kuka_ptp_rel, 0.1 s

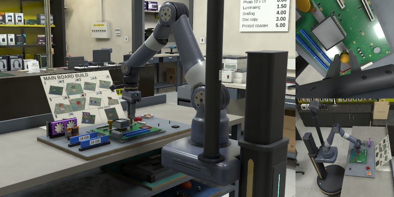R joints -2 35 92 0 53 108, 496 14 92, 0 0 -100, 96 -29 0, 22. Torso joints 533. Base. Camera -766 1138 469, 71 -69 -17, -70 -72 0

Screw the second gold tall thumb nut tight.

PTP_REL {A1 -0.02, A2 0.01, A3 -0.02, A4 -0.04, A5 0.01, A6 11.28}
GRIP(16.6)
